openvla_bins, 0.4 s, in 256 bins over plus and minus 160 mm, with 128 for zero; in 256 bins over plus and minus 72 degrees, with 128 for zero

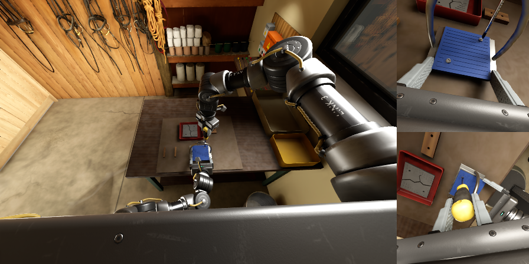R 42 -4 737, 0 57 82, 67 61 -42, 32. L 15 167 837, -4 -35 94, 100 -4 2, 101. Base. Head -2 55. Camera 818, 0 -57 -82

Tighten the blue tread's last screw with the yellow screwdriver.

127 127 128 128 78 55 1 128 128 128 128 128 128 212 128 128 128 128 128
